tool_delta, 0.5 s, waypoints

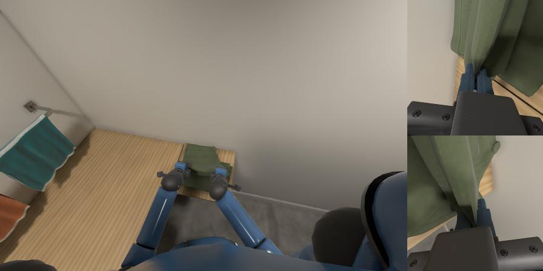R 91 793 380, 15 69 71, 15 -73 67, 10. L -97 779 403, 15 69 71, -14 72 -67, 7. Base. Head -8 52. Camera 1555, 0 79 62, 100 0 0

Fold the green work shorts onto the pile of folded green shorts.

R500493500499500500496 L500507500501500500498
